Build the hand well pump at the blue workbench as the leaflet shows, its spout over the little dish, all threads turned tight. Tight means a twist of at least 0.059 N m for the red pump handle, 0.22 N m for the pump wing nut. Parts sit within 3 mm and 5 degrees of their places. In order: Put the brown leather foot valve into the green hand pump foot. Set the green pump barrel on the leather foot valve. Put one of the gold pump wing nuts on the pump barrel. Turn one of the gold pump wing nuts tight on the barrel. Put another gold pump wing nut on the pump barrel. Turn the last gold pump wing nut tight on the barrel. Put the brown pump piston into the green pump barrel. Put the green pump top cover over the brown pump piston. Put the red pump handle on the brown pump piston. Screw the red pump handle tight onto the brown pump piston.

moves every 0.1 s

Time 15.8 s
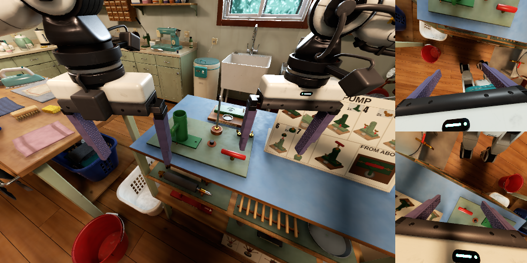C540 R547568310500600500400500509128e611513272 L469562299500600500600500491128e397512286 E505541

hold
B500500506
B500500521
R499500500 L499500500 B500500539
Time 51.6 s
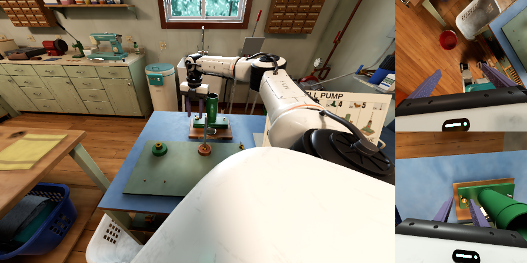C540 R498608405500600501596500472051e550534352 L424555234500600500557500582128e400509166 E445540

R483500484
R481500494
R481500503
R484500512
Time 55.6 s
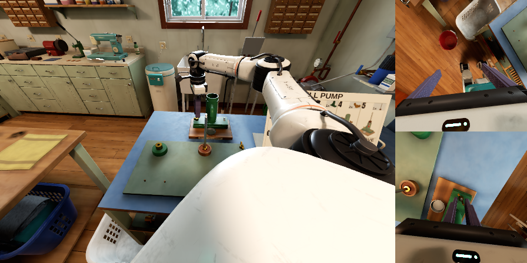C540 R501606406500600500476500597023e553535351 L424555234500600500557500582128e400509166 E445540

R499505500500481500500
R499504500500484500500
R500505499
R500505500500502500500
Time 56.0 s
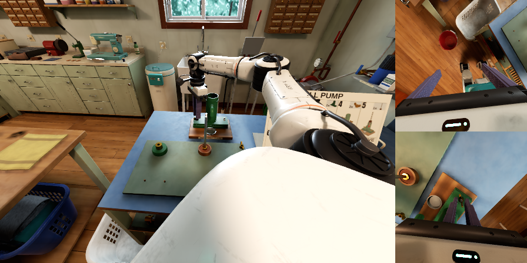C540 R501607406500600500460500592023e552534351 L424555234500600500557500582128e401509166 E445540

R500503500500509500500
R500502500500513500500
R500501500500522500500
R500500500500532500500
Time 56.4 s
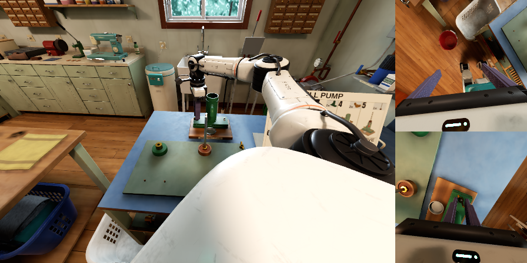C540 R501608406500600500486500599023e552535351 L424555234500600500557500582128e401509166 E445540

R500500500500536500500
R500500500500536500497
R500500500500530500509
R500500500500524500500
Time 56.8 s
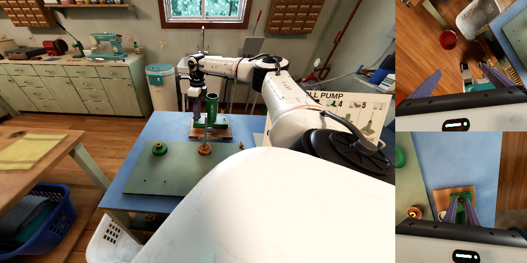C540 R501608406500600500534500594023e552535351 L424555234500600500557500582128e401509166 E445540

R500500500500522500500
R500500500500521500500
R500500500500521500500
R500500500500520500500
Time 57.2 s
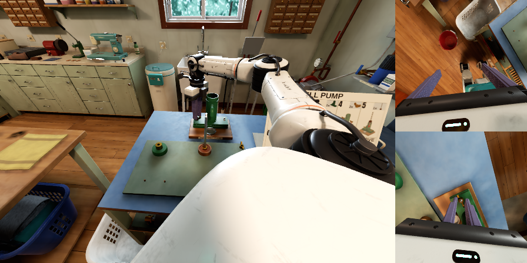C540 R501608406500600500562500579023e552535351 L424555234500600500557500582128e401509166 E445540

R500500500500513500500
hold
hold
R500500500500501500512
hold
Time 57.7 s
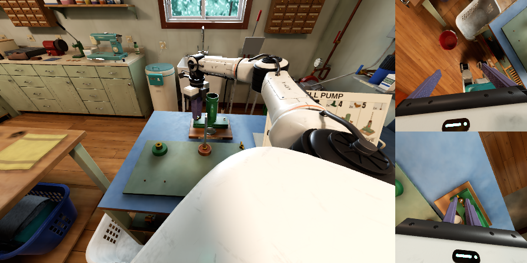C540 R501608406500600500567500574024e552535351 L424555234500600500557500582128e401509166 E445540

hold
hold
R500498500
R500489500e501494499
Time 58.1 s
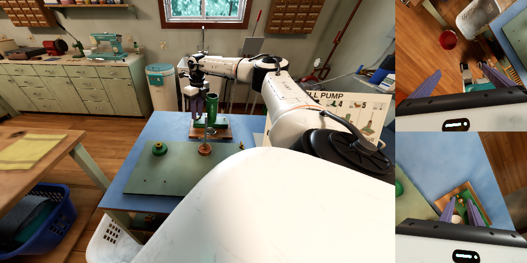C540 R501607406500600500567500574036e552535351 L424555234500600500557500582128e401509166 E445540

R501478500500500500526e501489499
R501465499
R501455499
R502449498
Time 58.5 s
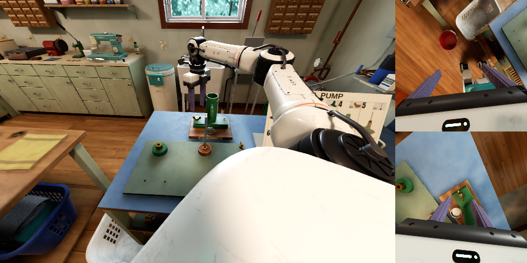C540 R501591406500600500567500574062e552530351 L424555234500600500557500582128e401509166 E445540

R503448498500499500500
R505452496500498500500
R509459492500496499500
R518472485500493499500
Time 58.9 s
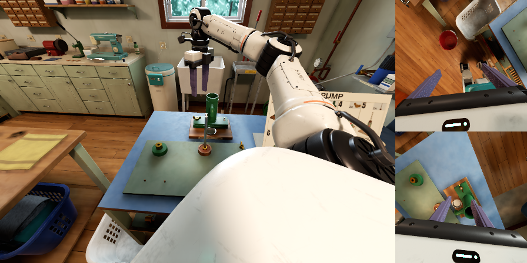C540 R505571403500600501564500577062e553524350 L424555234500600500557500582128e401509166 E445540

R526485479500490500500
R534496473500488500500
R539503468499486499500
R539512467499485499500
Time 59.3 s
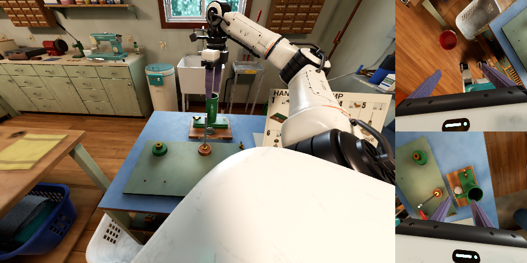C540 R520570391500600501548499588062e570529346 L424555234500600500557500582128e400509166 E445540

R537521469499486500500
R533530472498488500500
R530537475498489500500
R528541477499489499500e529529476
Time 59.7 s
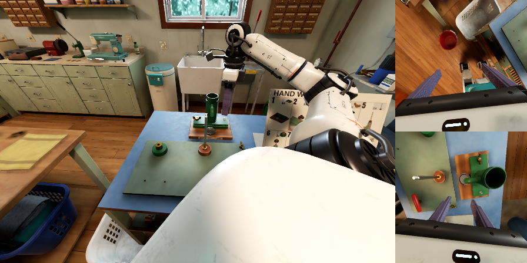C540 R534583379500600501531499595062e587542337 L424555234500600500557500582128e401509166 E445540

R527541478499490500500e527526474
R525541478499490500500e529515470
R527541477499490500500e529508467
R526538478500490500500
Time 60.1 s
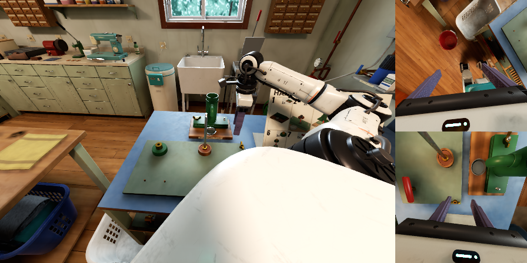C540 R546601370500600501516499599062e600549324 L424555234500600500557500582128e401509166 E445540

R524535481500491500500
R518527485499493500500
R512518490499496500500
R506509495500498500500
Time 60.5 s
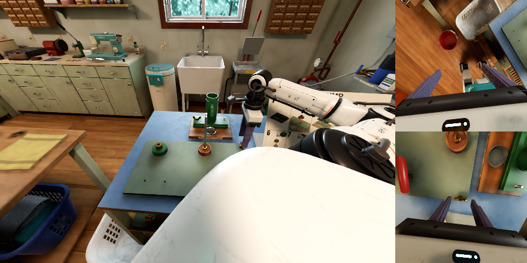C540 R553612364500600500507500600062e607552313 L424554234500600500557500582128e401509166 E445540

hold
hold
hold
R500506500499499500500e499502501
R500512500499498500500e499504500
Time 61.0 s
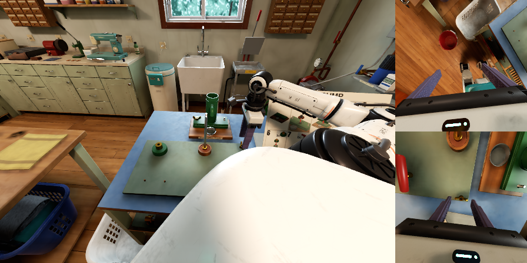C540 R553613364500600500506500600062e607553312 L424554234500600500557500582128e401509166 E445540

R500513501
R500511500500499500460
R500507500500500500460
R500502500500500500460
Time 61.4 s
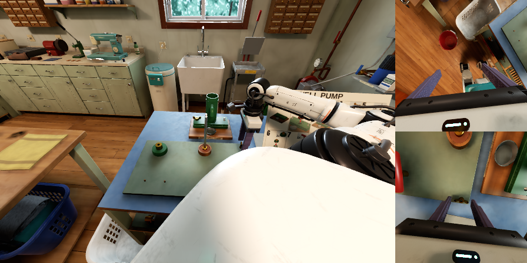C540 R553618364500600499504501600059e607553312 L424555234500600500557500582128e401509166 E445540

R500500500500500500460
R500500500500500500490
R500500500500500500490
R500498500500500500490
R499490501500501500500
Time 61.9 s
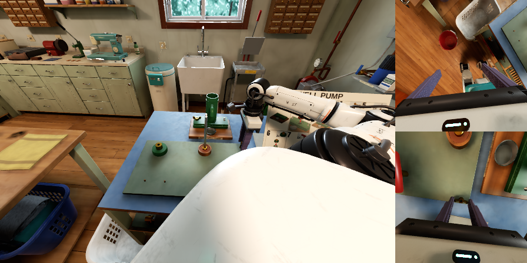C540 R553618364500600499504501600045e607553312 L424555234500600500557500582128e401509166 E445540

R499481503500502500500
R497474507500506500500
R495471514500512500500
R491477525500521500500
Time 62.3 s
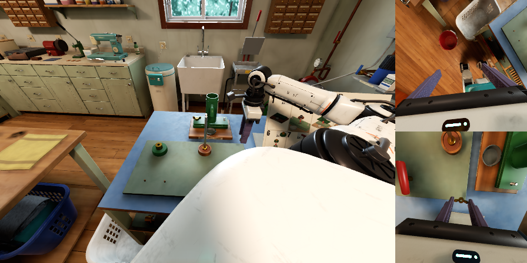C540 R551607367500600500514500599045e605551316 L424555234500600500557500582128e400509166 E445540

R487485534500528499500
R485491539500532499500
R485493540501534500500
R485495541501535500500
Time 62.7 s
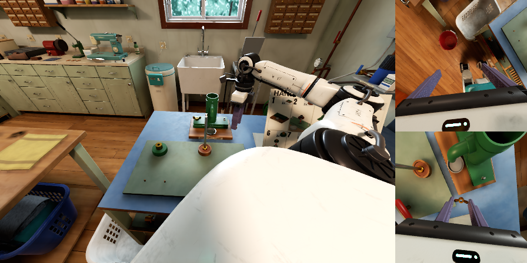C540 R545602383500600499558501582045e596545329 L424555234500600500557500582128e401509166 E445540

R485496541501534500500
R486497539502533500500
R488499535502530500500
R490500527501523500500
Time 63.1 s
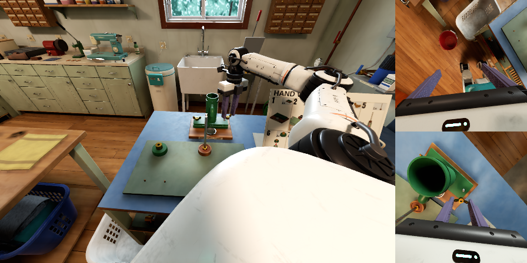C540 R539601400499600499590501544045e583539340 L424555234500600500557500582128e401509166 E445540

R494500519501515500500
R497500510501507499500
hold
hold
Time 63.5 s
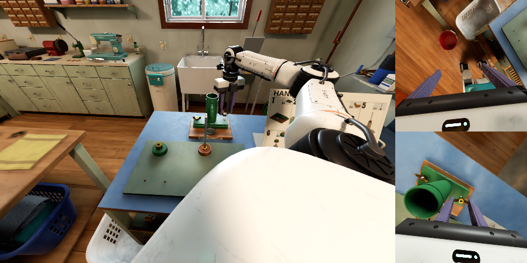C540 R537601405500600500595500531045e578538343 L424555234500600500557500582128e401509166 E445540

hold
R501505499500500501500
R501511499
R501512499
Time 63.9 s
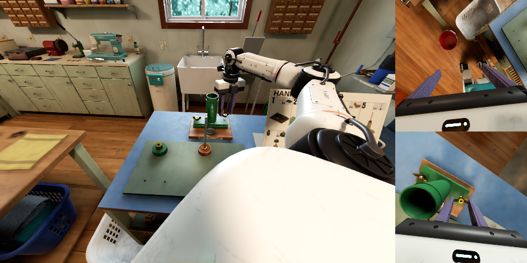C540 R538603405499600500595501531045e579538342 L424555234500600500557500582128e401509166 E445540

R500510500501499500500
R500509500
R501509500500503500500
R501506500500517500500
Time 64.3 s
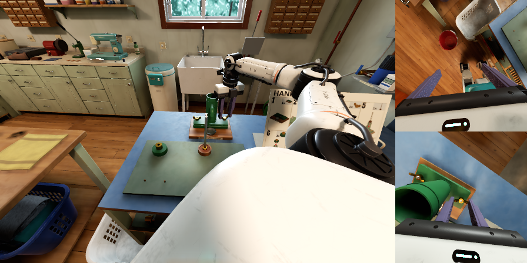C540 R537607405499600500595501530045e580539342 L424555234500600500557500582128e401509166 E445540

R501502501500531500500
R502502501500538500500
R502502501500538500500
R502502501500524500500
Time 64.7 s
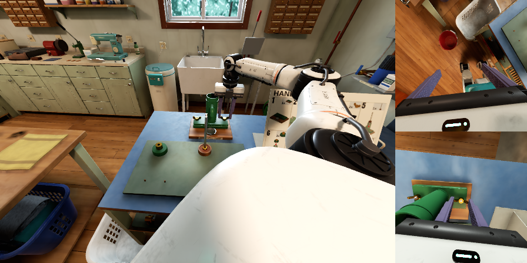C540 R537607405499600501598501480045e580539342 L424555234500600500557500582128e401509166 E445540

R502502501500509500500
hold
hold
R502502501500500500510
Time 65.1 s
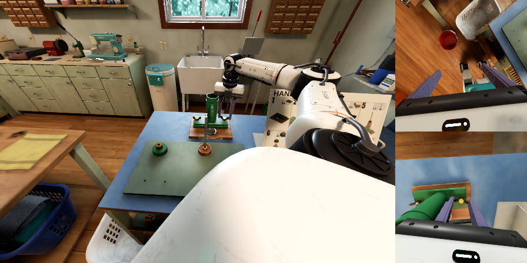C540 R537607405499600501596501473045e580539342 L424555234500600500557500582128e401509166 E445540

R502502501500500500506
hold
hold
R499498500
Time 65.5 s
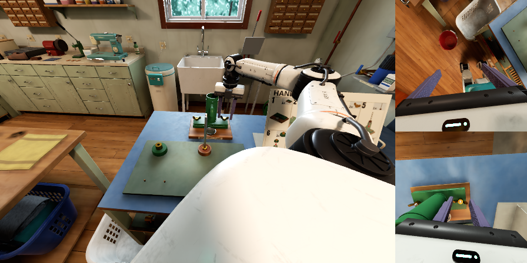C540 R538608405499600500596501473051e580539342 L424555234500600500557500582128e401509166 E445540

R500492500
R502487501499500499500
R511491507
R518496514
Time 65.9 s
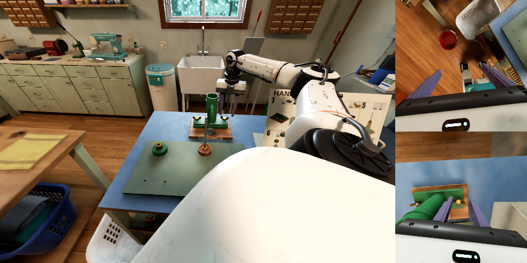C540 R541604407500600500596500473051e579538342 L424555234500600500557500582128e401509166 E445540

R521500511
R519502505
R512507502
R505510500
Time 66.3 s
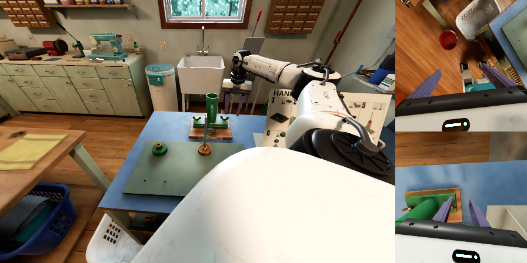C540 R547606409500600499596500473051e580539342 L424555234500600500557500582128e400509166 E445540

R506508494
R510504488
R509501482
R502500478e519508486 Le500500499
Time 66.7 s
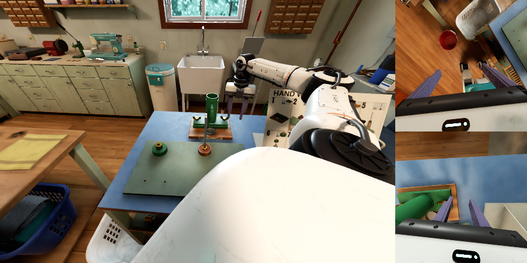C540 R550607403500600500596500473051e585540338 L424555234500600500557500582128e400509166 E445540

R494500478
R488500480
R484500486
R481500495
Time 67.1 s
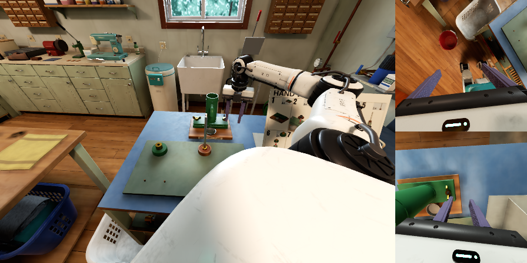C540 R545607396501600500596499473050e589542335 L424555234500600500557500582128e400509166 E445540

R481500506
R485500513
R491500520
R498500524
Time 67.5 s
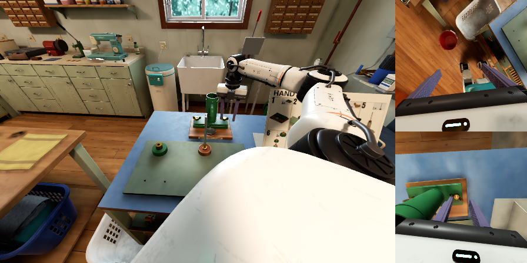C540 R540607402501600499596499473051e583540340 L424555234500600500557500582128e401509166 E445540

R507501524
R515501520
R519500512
R519500503
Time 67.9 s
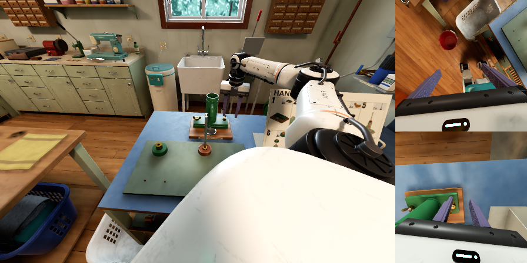C540 R546608409500600499596500473051e579539342 L424555234500600500557500582128e401509166 E445540

R518500493
R514500485
R507500479
R499500476
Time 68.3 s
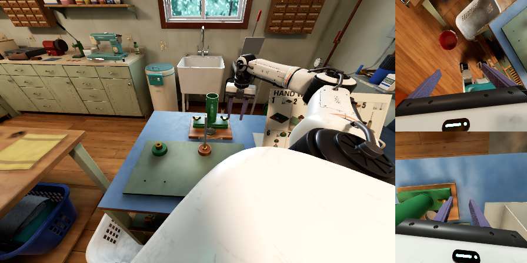C540 R550608402500600500596500472051e586540337 L424555234500600500557500582128e401509166 E445540

R491500478
R485500482
R481500492
R481500501
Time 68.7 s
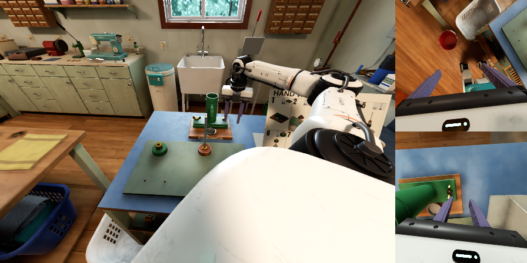C540 R544608397501600500596499472050e589541336 L424555234500600500557500582128e400509166 E445540

R484500510
R487500517
R494500522
R501500525
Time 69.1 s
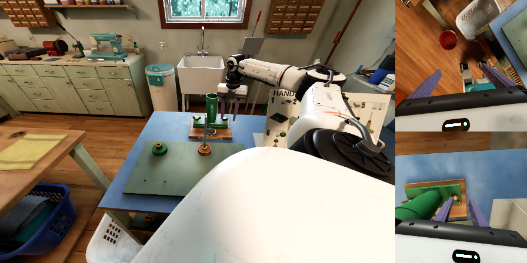C540 R541607403501600498596498473049e582539341 L424555234500600501557500582128e400509167 E445540

R507501525
R512504525
R519505510
R520499497
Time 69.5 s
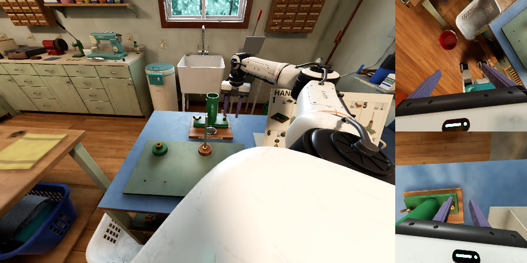C540 R547608408500600499596500473051e579539342 L424555234500600500557500582128e401509166 E445540

R517498488
R512500482
R504500478e518507486
R495500477e513508488
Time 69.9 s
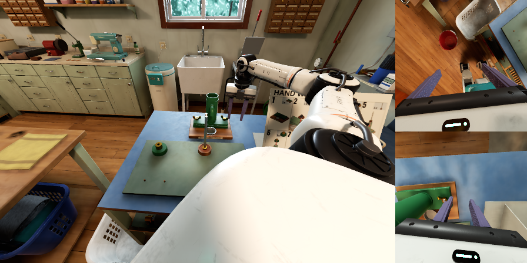C540 R550607401500600500596500472051e587540337 L424554234500600500557500582128e401509166 E445540

R487500480
R482500486
R481500496
R482500505
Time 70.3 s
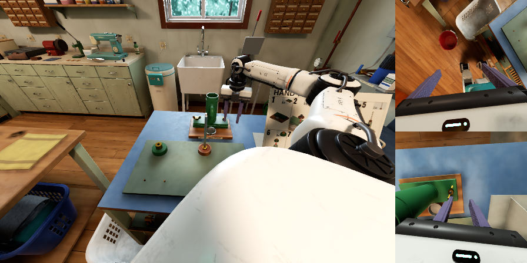C540 R543607397501600500596499472050e588541336 L424554234500600500557500582128e401509166 E445540

R486500514
R490500520
R498500524
R508500525
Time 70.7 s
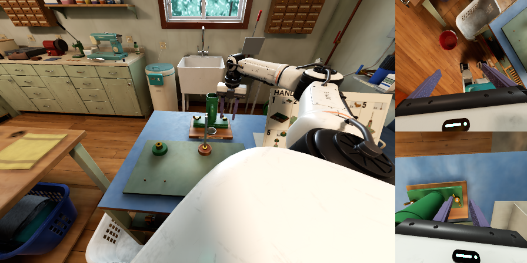C540 R541607405500600499596499473051e581539341 L424554234500600500557500582128e401509166 E445540

R515500520
R518500512
R519500502
R519501493
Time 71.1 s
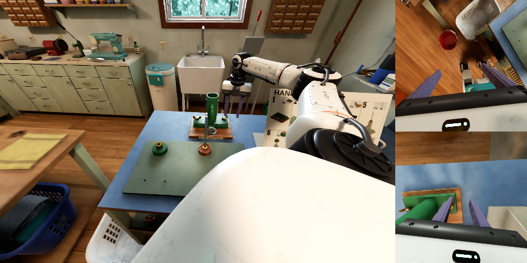C540 R548607408500600499596500473051e580539342 L424554234500600500557500582128e401509166 E445540

R514501484
R507500479
R498499477
R490500478
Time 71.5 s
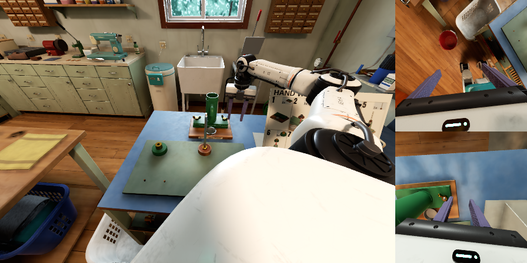C540 R549607400501600500596500472051e588541336 L424554234500600500557500582128e401509166 E445540

R485500483
R481500492
R481500501
R483500509
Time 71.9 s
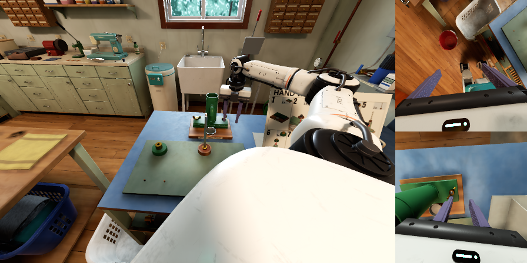C540 R543608397501600500596499472050e587540337 L424554234500600500557500582128e401509166 E445540

R488500517
R494500523
R503500524
R507501525
